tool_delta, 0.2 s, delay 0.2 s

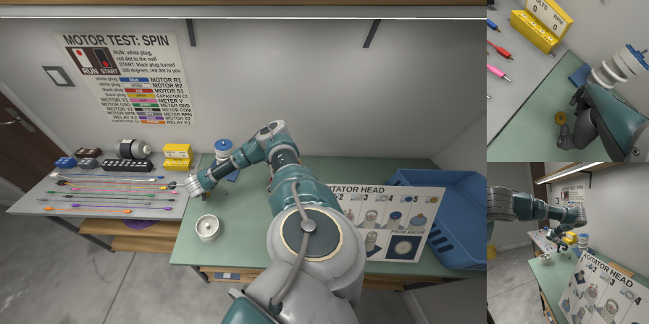R -181 667 454, 1 100 1, 3 -1 100, 27, tips 16 18 107, 16 76 108, 7 44 74, -10 40 66, -21 39 59. Base. Head -55 45. Camera 693, 0 71 70, 100 0 0

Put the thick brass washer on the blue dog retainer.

R499500520500501499501t501500500i500500500m500500500r500500500l500500500 B500500500
